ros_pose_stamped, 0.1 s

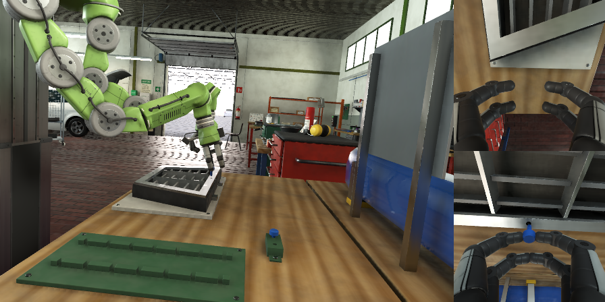R 539 106 87, 33 1 -94, -9 100 -2, 14, tips 19 -15 130, 18 15 130, -18 6 130, -18 -6 130. L 453 385 100, -2 0 -100, -100 -1 2, 42, tips 18 29 130, 18 -29 131, -18 -29 131, -18 29 131. Base. Camera 633 -995 288, -6 99 -12, 99 7 8
right_pose: {position: {x: 0.5392, y: 0.1057, z: 0.0873}, orientation: {x: -0.045, y: 0.985, z: -0.001, w: 0.168}}
right_gripper: {position: 0.0140}
right_thumb: {thumb_x: 0.0188, thumb_y: -0.0149, thumb_z: 0.1305}
right_index: {index_x: 0.0184, index_y: 0.0151, index_z: 0.1302}
right_middle: {middle_x: -0.0184, middle_y: 0.0059, middle_z: 0.1297}
right_ring: {ring_x: -0.0184, ring_y: -0.0056, ring_z: 0.1298}
left_pose: {position: {x: 0.4528, y: 0.3846, z: 0.0998}, orientation: {x: 0.710, y: -0.704, z: -0.007, w: 0.009}}
left_gripper: {position: 0.0423}
left_thumb: {thumb_x: 0.0184, thumb_y: 0.0292, thumb_z: 0.1304}
left_index: {index_x: 0.0184, index_y: -0.0291, index_z: 0.1307}
left_middle: {middle_x: -0.0184, middle_y: -0.0292, middle_z: 0.1307}
left_ring: {ring_x: -0.0184, ring_y: 0.0286, ring_z: 0.1306}
base: {forward: 0.0000, left: 0.0000, turn_left: 0.000}

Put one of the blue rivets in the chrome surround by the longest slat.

right_pose: {position: {x: 0.5400, y: 0.1052, z: 0.0865}, orientation: {x: -0.045, y: 0.985, z: -0.001, w: 0.168}}
right_gripper: {position: 0.0000}
right_thumb: {thumb_x: 0.0186, thumb_y: -0.0067, thumb_z: 0.1263}
right_index: {index_x: 0.0184, index_y: 0.0020, index_z: 0.1234}
right_middle: {middle_x: -0.0184, middle_y: -0.0049, middle_z: 0.1232}
right_ring: {ring_x: -0.0184, ring_y: 0.0053, ring_z: 0.1235}
left_pose: {position: {x: 0.4528, y: 0.3846, z: 0.0998}, orientation: {x: 0.710, y: -0.704, z: -0.008, w: 0.009}}
left_gripper: {position: 0.0420}
left_thumb: {thumb_x: 0.0184, thumb_y: 0.0292, thumb_z: 0.1309}
left_index: {index_x: 0.0184, index_y: -0.0293, index_z: 0.1306}
left_middle: {middle_x: -0.0184, middle_y: -0.0294, middle_z: 0.1306}
left_ring: {ring_x: -0.0184, ring_y: 0.0281, ring_z: 0.1308}
base: {forward: 0.0001, left: 0.0001, turn_left: 0.000}
